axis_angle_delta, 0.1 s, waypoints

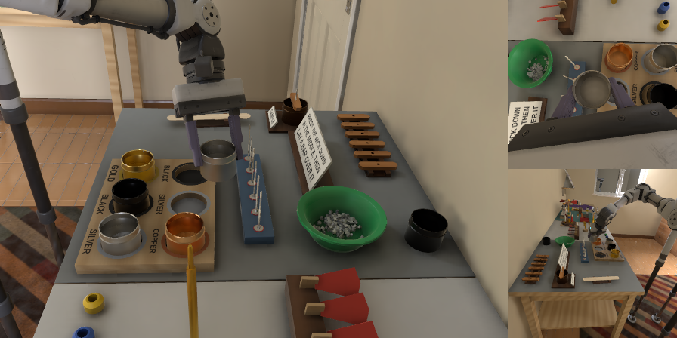R 636 -250 120, 17 -54 -82, -95 -30 0, 58. Base. Camera 647 -869 529, 6 82 -57, 100 -5 5

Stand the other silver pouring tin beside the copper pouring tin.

position: -3.0 0.1 -3.0; rotation: 0.00 0.18 0.98 1.2; gripper: 5.5
base: 0.0 0.0 0.0
